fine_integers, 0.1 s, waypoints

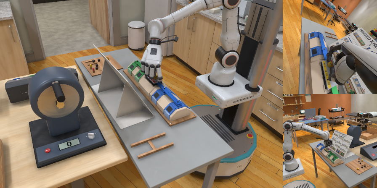R 553 0 91, 0 3 -100, 57 82 3, 0, tips 10 50 154, 39 81 155, 9 62 100, -14 58 89, -31 57 79. Base. Camera 1108 1013 825, -34 -73 -59, -91 41 2
55284,16,9131,-9438,-29879,-497,43,1024,4968,15369,3885,8052,15537,921,6230,9970,-1359,5823,8881,-3051,5706,7916,0,0,0

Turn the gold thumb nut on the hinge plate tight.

55290,19,9126,-9442,-29875,-499,61,1383,5387,15333,3552,7674,15433,919,6230,9983,-1363,5825,8904,-2971,5715,7819,20,-85,0
